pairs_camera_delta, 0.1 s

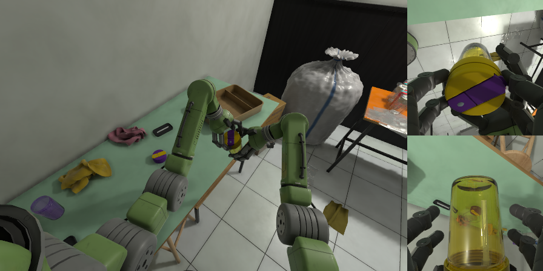R 135 45 758, -65 32 69, -13 84 -52, 88, tips 19 -52 146, 18 52 147, -18 52 146, -18 -52 146. L 113 14 712, 47 59 65, 62 -75 23, 61, tips 19 38 146, 18 -39 146, -18 -37 146, -18 37 146. Base. Camera 801, 0 -68 -73

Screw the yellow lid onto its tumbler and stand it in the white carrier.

R: position x=+12 y=-6 z=-13 grip=+1 thumb thumb_x=+0 thumb_y=-1 thumb_z=+0 index index_x=+0 index_y=+0 index_z=+0 middle middle_x=+0 middle_y=+0 middle_z=+0 ring ring_x=+0 ring_y=+0 ring_z=+0 | L: position x=+0 y=+0 z=+0 grip=-15 thumb thumb_x=-1 thumb_y=-37 thumb_z=-13 index index_x=+4 index_y=+55 index_z=-24 middle middle_x=+5 middle_y=+51 middle_z=-23 ring ring_x=+5 ring_y=-51 ring_z=-23 | base forward=+0 left=+0 turn_left=+0.0
